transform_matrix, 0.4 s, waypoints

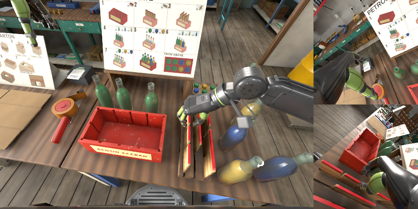R 348 -122 177, 0 0 -100, 15 99 0, 21, tips 15 28 125, 24 64 126, 6 65 126, -10 40 66, -21 39 60. L 523 345 415, -1 0 -100, -100 -1 1, 96, tips 15 12 123, 21 -106 124, 4 -106 125, -13 -107 122, -28 -104 102. Base. Head 0 52. Camera 99 0 601, 62 0 -79, 0 -100 0
right matrix: -0.988 0.154 -0.002 0.348 0.154 0.988 0.001 -0.122 0.002 0.000 -1.000 0.177; gripper: 0.021; thumb: 0.015 0.028 0.125; index: 0.024 0.064 0.126; middle: 0.006 0.065 0.126; ring: -0.010 0.040 0.066; little: -0.021 0.039 0.060
left matrix: 0.008 -1.000 -0.011 0.523 -1.000 -0.008 -0.004 0.345 0.004 0.012 -1.000 0.415; gripper: 0.096; thumb: 0.015 0.012 0.123; index: 0.021 -0.106 0.124; middle: 0.004 -0.106 0.125; ring: -0.013 -0.107 0.122; little: -0.028 -0.104 0.102
base: 0.000 0.000 0.000
head: 0.001 0.901

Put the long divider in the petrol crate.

right matrix: -0.988 0.153 0.000 0.348 0.153 0.988 0.002 -0.122 0.000 0.002 -1.000 0.172; gripper: 0.018; thumb: 0.015 0.030 0.125; index: 0.024 0.063 0.126; middle: 0.006 0.063 0.126; ring: -0.011 0.040 0.066
left matrix: 0.008 -1.000 -0.011 0.523 -1.000 -0.008 -0.003 0.345 0.003 0.011 -1.000 0.415
head: -0.001 0.899
